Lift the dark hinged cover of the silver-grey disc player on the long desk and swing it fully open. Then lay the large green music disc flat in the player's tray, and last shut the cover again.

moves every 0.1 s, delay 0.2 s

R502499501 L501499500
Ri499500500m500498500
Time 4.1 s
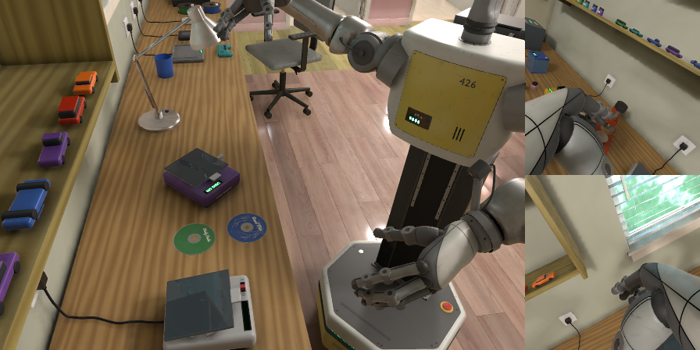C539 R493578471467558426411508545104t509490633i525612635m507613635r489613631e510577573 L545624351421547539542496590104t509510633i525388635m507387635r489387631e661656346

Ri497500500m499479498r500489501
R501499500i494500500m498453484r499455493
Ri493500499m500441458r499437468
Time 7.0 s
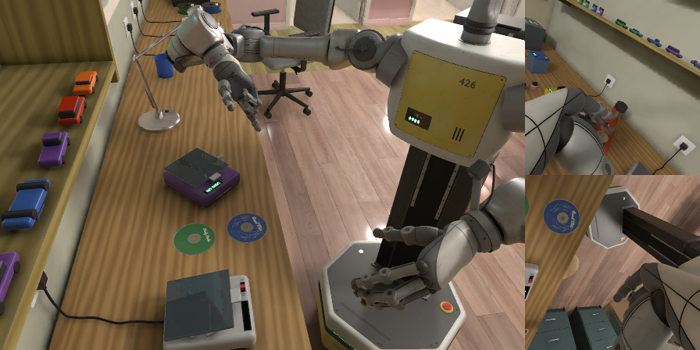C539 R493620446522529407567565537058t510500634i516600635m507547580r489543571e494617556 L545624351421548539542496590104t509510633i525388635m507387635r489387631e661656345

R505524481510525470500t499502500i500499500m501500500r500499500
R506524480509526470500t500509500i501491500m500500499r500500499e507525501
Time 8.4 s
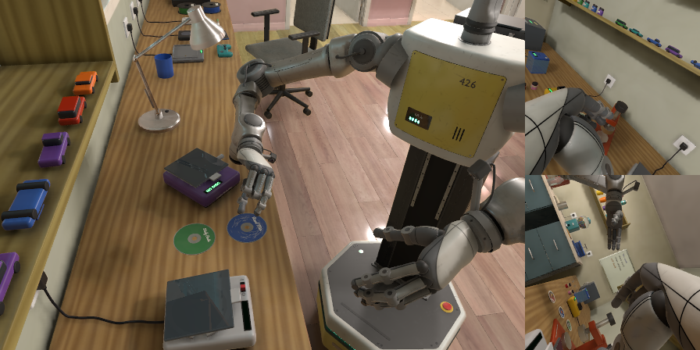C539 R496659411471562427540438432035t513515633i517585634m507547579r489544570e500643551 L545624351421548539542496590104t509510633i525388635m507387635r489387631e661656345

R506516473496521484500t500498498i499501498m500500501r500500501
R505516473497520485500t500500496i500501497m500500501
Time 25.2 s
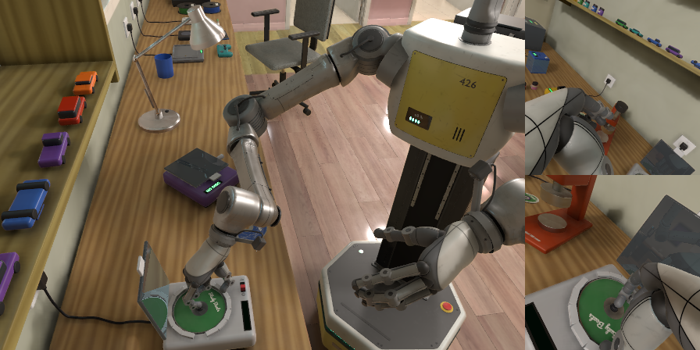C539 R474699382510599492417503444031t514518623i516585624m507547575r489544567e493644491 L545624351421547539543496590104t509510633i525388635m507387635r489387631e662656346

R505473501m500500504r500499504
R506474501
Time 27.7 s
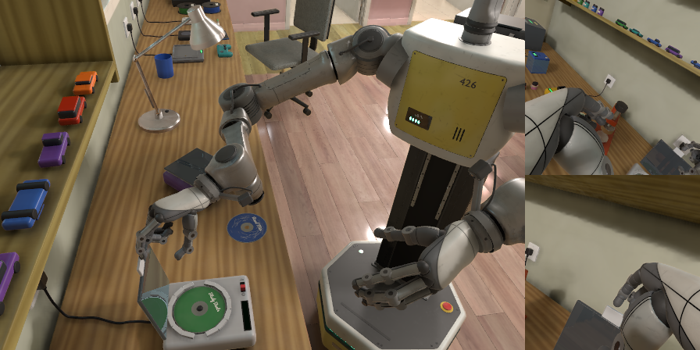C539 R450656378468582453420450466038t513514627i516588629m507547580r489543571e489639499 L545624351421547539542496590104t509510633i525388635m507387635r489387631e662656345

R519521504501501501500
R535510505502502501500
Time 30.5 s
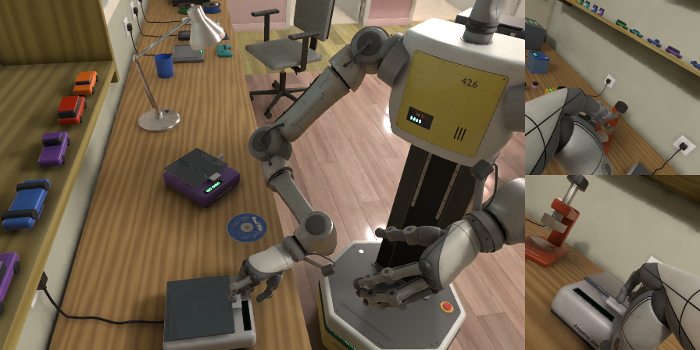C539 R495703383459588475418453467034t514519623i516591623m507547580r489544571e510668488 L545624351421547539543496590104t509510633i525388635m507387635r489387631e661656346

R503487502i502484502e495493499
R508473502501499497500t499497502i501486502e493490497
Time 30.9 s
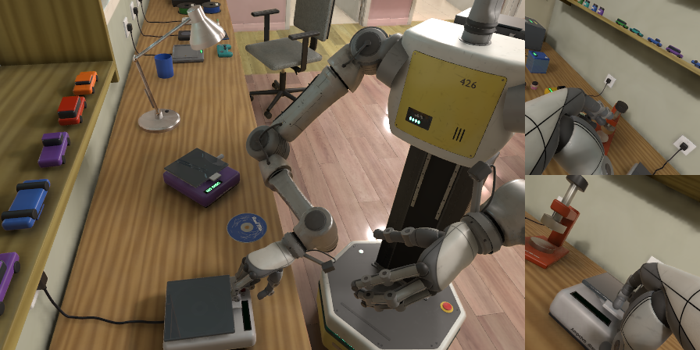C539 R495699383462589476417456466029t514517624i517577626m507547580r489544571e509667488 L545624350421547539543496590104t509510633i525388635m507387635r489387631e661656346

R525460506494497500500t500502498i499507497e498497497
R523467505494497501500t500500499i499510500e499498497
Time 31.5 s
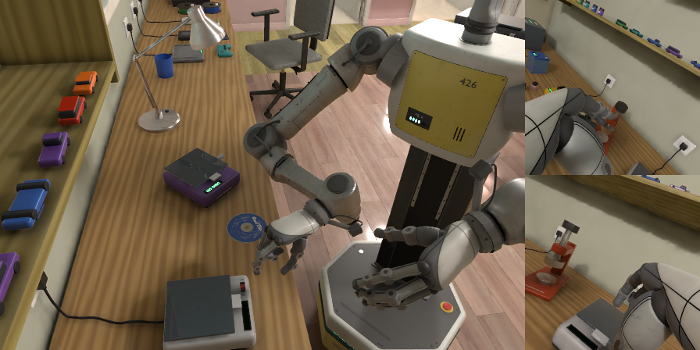C539 R508677385463586465419451467042t512511630i516590632m507547580r489544571e507664487 L545624351421547539543496590104t509510633i525388635m507387635r489387631e662656346

Rt498489500i500510500
Rt498487500i500509500
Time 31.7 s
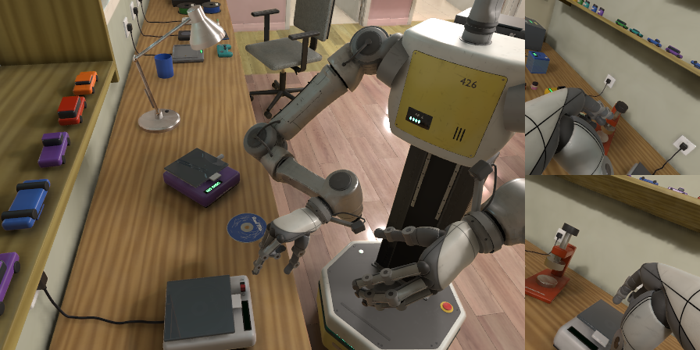C539 R509677385463586464419451467051t511506633i516598635m507547580r489544571e507664487 L545624351421547539543496590104t509510633i525388635m507387635r489387631e662656346

Rt498490499i500508499
Rt499494499i500506499
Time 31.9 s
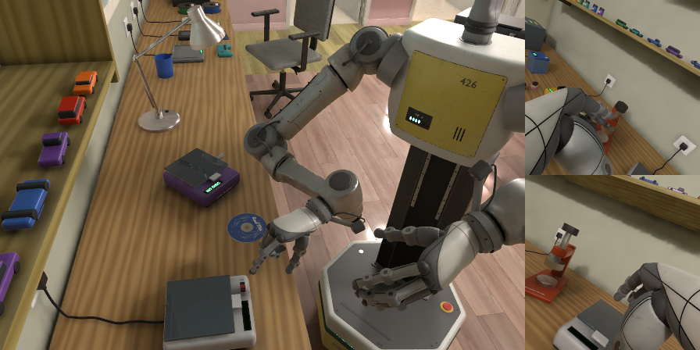C539 R509677385463586464419451467061t510499634i516605635m507547580r489544571e507664487 L545624351421547539543496590104t509510633i525388635m507387635r489387631e662656346

hold
hold
Rt500499500
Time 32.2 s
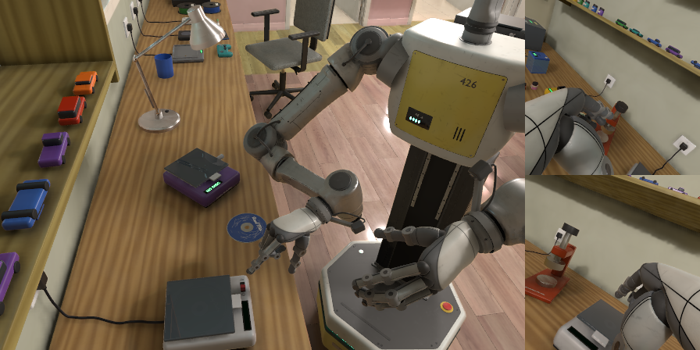C539 R509677385463586465419451467072t509491633i516611634m507547580r489544571e507664487 L545624351421547539543496590104t509510633i525388635m507387635r489387631e662656346

R500499501
hold
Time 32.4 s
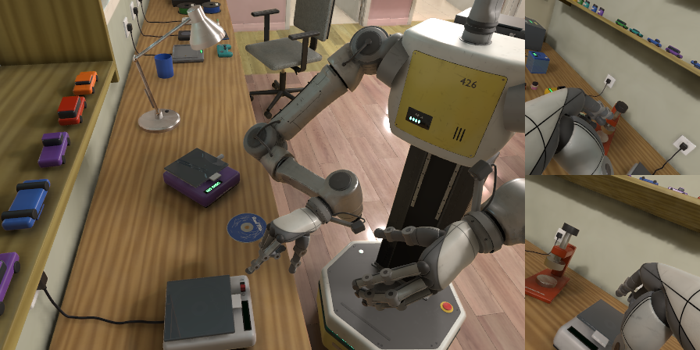C539 R509677385463586465419451467073t509490633i516613634m507547580r489544571e507664487 L545624351421547539543496590104t509510633i525388635m507387635r489387631e662656346

hold
hold
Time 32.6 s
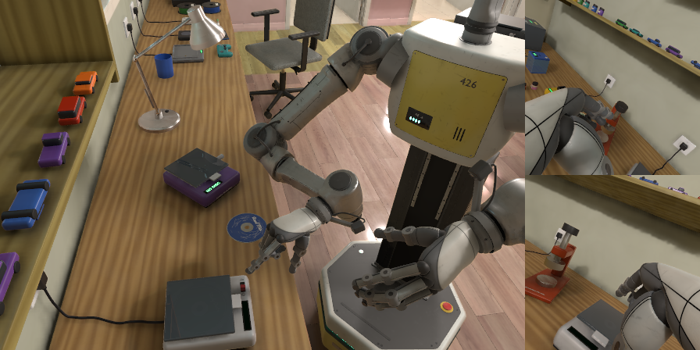C539 R509677385463586465419451467074t509490633i516613634m507547580r489544571e507664487 L545624351421547539543496590104t509510633i525388635m507387635r489387631e662656346

hold
hold
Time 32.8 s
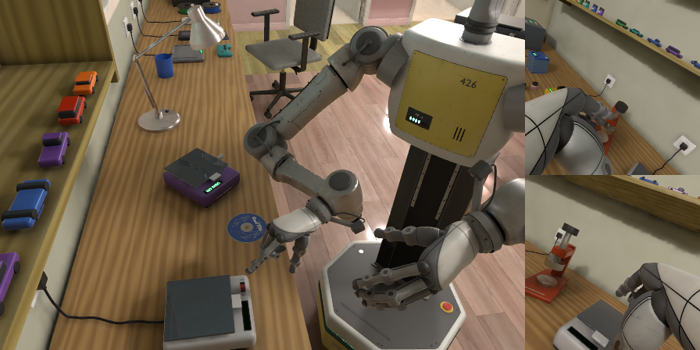C539 R509677385463586465419451467074t509490633i516613634m507547580r489544571e507664487 L545624351421547539543496590104t509510633i525388635m507387635r489387631e662656346

done
